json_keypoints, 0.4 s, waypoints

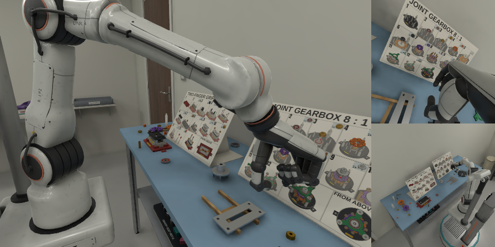R 544 -341 107, 0 1 -100, 98 -18 0, 18, tips 24 39 154, 24 95 156, 9 62 105, -14 57 94, -31 55 85. Base. Camera 163 -618 387, 43 86 -26, 89 -45 -1
{"arm": {"points": [543.5, -342.2, 227.5, 524.8, -337.2, 107.5, 562.2, -344.2, 107.4], "thumb": [24.4, 39.0, 154.3], "index": [24.2, 94.8, 156.5], "middle": [8.9, 61.8, 105.3], "ring": [-14.1, 57.0, 93.9], "little": [-30.6, 55.4, 85.0]}, "base": [0.0, 0.0, 0.000]}

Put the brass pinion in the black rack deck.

{"arm": {"points": [547.6, -389.1, 185.5, 529.8, -385.4, 65.3, 567.4, -392.6, 65.6], "thumb": [24.6, 38.8, 154.3], "index": [24.1, 94.2, 155.6], "middle": [8.8, 62.5, 105.6], "ring": [-14.1, 57.0, 94.5], "little": [-30.2, 55.2, 85.3]}, "base": [0.0, -0.1, 0.000]}
